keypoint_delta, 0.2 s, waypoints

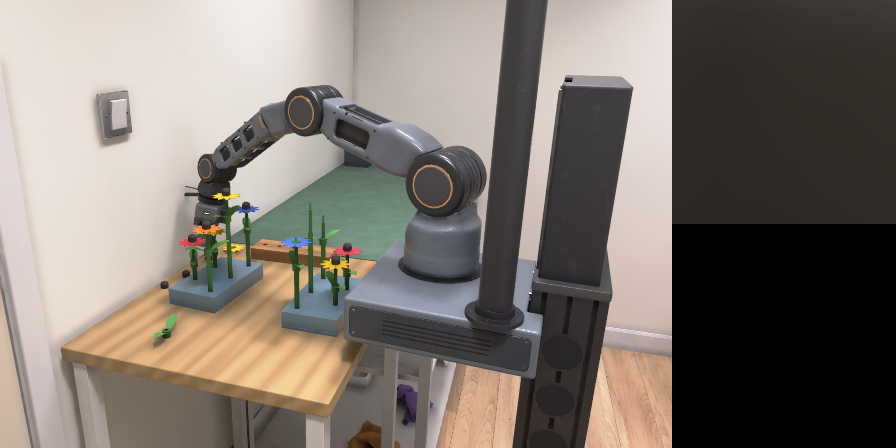R -322 488 1347, -21 98 1, 6 0 100, 28. Base. Camera 544, 0 31 95, 100 -1 0

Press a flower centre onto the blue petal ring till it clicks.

R500501500500500500500500500 B500500500
